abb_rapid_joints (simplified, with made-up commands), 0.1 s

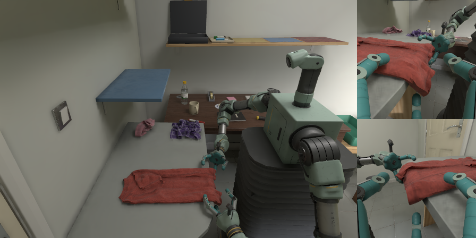R joints 50 51 -106 116 -109 -31 -70, 362 -21 785, 31 95 0, 82 -27 -50, 103, tips 0 -60 147, 52 30 146, -52 30 147. L joints -11 33 2 108 -81 75 -162, 362 165 785, 31 -95 -1, -80 -26 55, 103, tips 0 60 146, 52 -30 147, -51 -30 146. Torso joints 271. Base. Camera 485 809 1543, 6 -88 -48, -100 -6 -2
T_ROB_R: MoveAbsJ [50.3,50.6,-105.9,116.5,-109.4,-31.3,-70.4], v10, fine, tool0;
T_ROB_R: g_MoveTo 103.5;
T_ROB_R: Set_thumb [0.0,-59.8,146.7];
T_ROB_R: Set_index [51.8,30.0,146.3];
T_ROB_R: Set_middle [-51.5,29.9,146.9];
T_ROB_L: MoveAbsJ [-11.4,32.7,1.7,108.2,-81.4,75.3,-162.5], v10, fine, tool0;
T_ROB_L: g_MoveTo 103.0;
T_ROB_L: Set_thumb [0.0,59.7,146.4];
T_ROB_L: Set_index [51.6,-29.7,146.8];
T_ROB_L: Set_middle [-51.4,-29.6,146.5];
Set_torso [270.9];
Set_base [0.0,0.0,0.0];

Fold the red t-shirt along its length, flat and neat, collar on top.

T_ROB_R: MoveAbsJ [49.0,49.3,-104.1,116.8,-107.4,-29.5,-73.8], v80, fine, tool0;
T_ROB_R: g_MoveTo 103.8;
T_ROB_R: Set_thumb [0.0,-60.1,146.7];
T_ROB_R: Set_index [52.1,30.2,146.3];
T_ROB_R: Set_middle [-51.8,29.4,146.6];
T_ROB_L: MoveAbsJ [-11.2,31.7,0.6,109.6,-82.6,73.8,-160.8], v60, fine, tool0;
T_ROB_L: g_MoveTo 103.7;
T_ROB_L: Set_thumb [0.0,59.7,146.2];
T_ROB_L: Set_index [52.2,-30.3,146.5];
T_ROB_L: Set_middle [-52.1,-29.9,146.2];
Set_base [-0.1,0.0,0.0];
